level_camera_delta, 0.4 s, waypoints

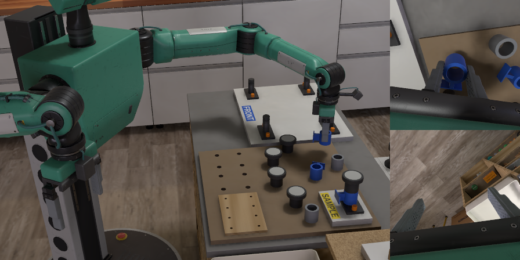R -261 612 829, 0 100 0, 46 0 89, 110. L 381 858 1487, 0 100 0, -24 0 -97, 37. Base. Camera 942, -3 48 88, 100 5 0

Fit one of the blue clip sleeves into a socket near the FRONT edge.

R500499501500500500500 L438441639499489501490 B500500500
